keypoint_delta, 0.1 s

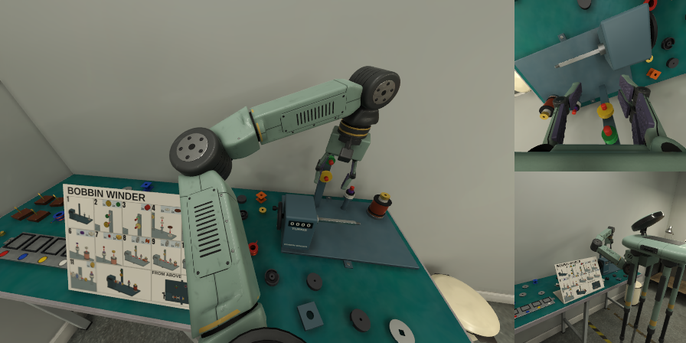R 216 309 391, -4 100 7, -89 -7 45, 62. Base. Camera 554, 0 58 81, 100 0 0

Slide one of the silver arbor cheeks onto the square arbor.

R499500500501500500501500500 B500530500
